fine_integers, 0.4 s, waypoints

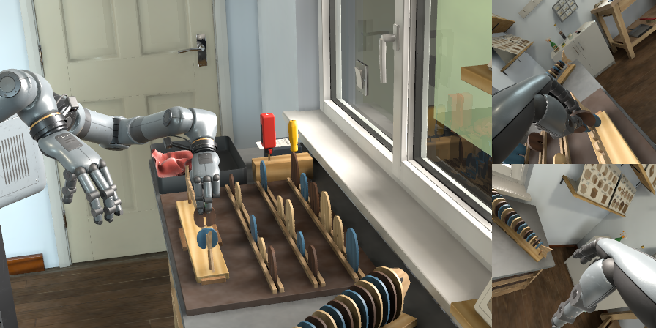R 605 -135 1208, 0 0 -100, 100 0 0, 96, tips 17 -13 122, 29 106 123, 6 107 125, -18 107 121. L 433 352 981, 11 -13 -99, -71 68 -17, 0, tips 16 -38 123, 24 -54 125, 6 -54 124, -14 -43 56. Base. Camera 1607 -946 1727, -58 73 -34, 79 61 -5
60512,-13463,120832,-22202,-22213,5,9600,1684,-1271,12193,2906,10597,12349,560,10700,12461,-1797,10679,12108,43343,35169,98123,-12102,28341,-2537,0,1640,-3778,12261,2406,-5363,12487,560,-5366,12390,-1360,-4318,5615,0,0,0

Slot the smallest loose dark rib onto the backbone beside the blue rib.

60485,-13446,120862,-22205,-22216,4,9600,1682,-1267,12195,2905,10593,12351,560,10697,12462,-1797,10676,12109,43344,35163,94909,-12161,28348,-2637,0,2255,-7249,10341,2207,-3165,11388,560,-3752,11473,-1351,-4327,5618,5,1,-3
